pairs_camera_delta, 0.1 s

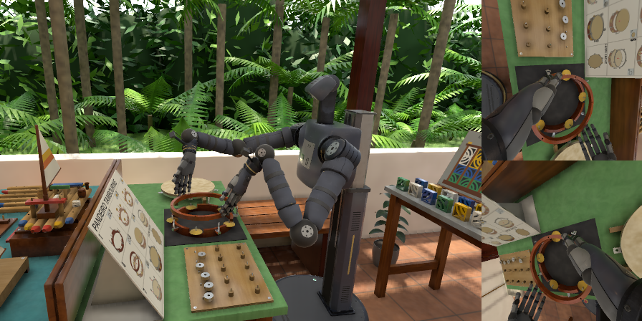R -196 74 1312, 54 53 -66, -58 80 16, 30, tips 55 104 74, 27 143 96, 4 154 102, -18 146 97, -39 123 85. L -85 104 1221, -86 16 49, 0 -95 32, 29, tips 55 -104 75, 26 -143 97, 4 -153 102, -18 -144 98, -39 -121 88. Base. Camera 581, 4 -96 -26

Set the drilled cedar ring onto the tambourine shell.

R: position x=+5 y=+3 z=-5 rotation rx=-1.4 ry=-0.9 rz=-0.8 grip=-3 thumb thumb_x=+0 thumb_y=+0 thumb_z=+0 index index_x=+0 index_y=+0 index_z=+0 middle middle_x=-1 middle_y=-5 middle_z=+6 ring ring_x=+0 ring_y=-7 ring_z=+6 little little_x=+0 little_y=+0 little_z=+1 | L: position x=+0 y=+1 z=+2 rotation rx=+0.9 ry=-0.4 rz=+1.5 grip=-2 thumb thumb_x=+0 thumb_y=+0 thumb_z=+0 index index_x=+0 index_y=+0 index_z=+0 middle middle_x=+0 middle_y=+3 middle_z=+3 ring ring_x=+1 ring_y=+6 ring_z=+7 little little_x=+0 little_y=-2 little_z=-3 | base forward=+0 left=+0 turn_left=+0.0
